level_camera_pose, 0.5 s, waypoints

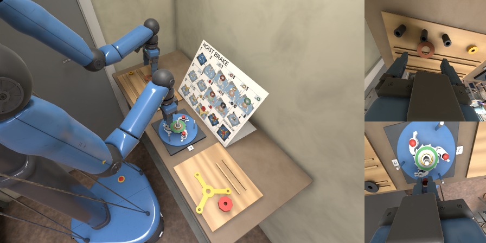R -71 683 518, 0 100 -1, 52 -1 -85, 15. L -189 705 898, -17 98 -10, 52 0 -86, 87. Base. Camera 790, -1 80 60, 100 1 0
R482671380500600499552499415015 L453676474483598490552500414087 B500500500

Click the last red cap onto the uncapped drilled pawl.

R479679382500600500552500415007
